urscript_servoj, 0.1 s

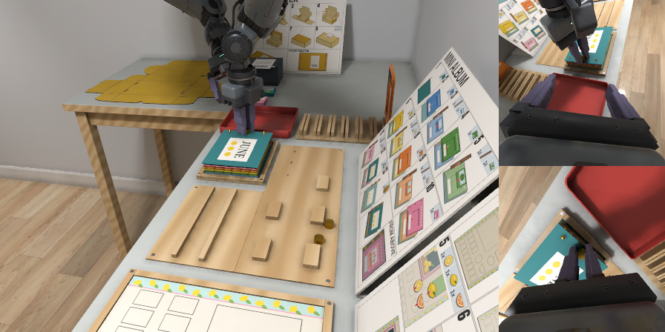R joints 44 19 -101 82 -54 -39 -141, 295 -71 51, 1 -1 -100, 96 27 1, 17. L joints 16 29 -48 70 -59 9 143, 325 57 107, -14 -82 -55, -82 41 -40, 94. Torso joints 774. Base. Camera -50 -876 463, 34 79 -52, 90 -43 -5
servoj([0.7627, 0.3400, -1.7640, 1.4356, -0.9459, -0.6855, -2.4670]) # right
rq_move(210) # right
servoj([0.2783, 0.5095, -0.8433, 1.2274, -1.0314, 0.1484, 2.5006]) # left
rq_move(0) # left
set_torso([0.774])
set_base([0.000, 0.000, 0.0000])

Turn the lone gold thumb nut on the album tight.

servoj([0.6592, 0.3614, -1.6106, 1.4256, -0.9737, -0.7602, -2.0632]) # right
rq_move(255) # right
servoj([0.2767, 0.5106, -0.8432, 1.2291, -1.0309, 0.1477, 2.5012]) # left
set_base([0.000, 0.000, 0.0002])
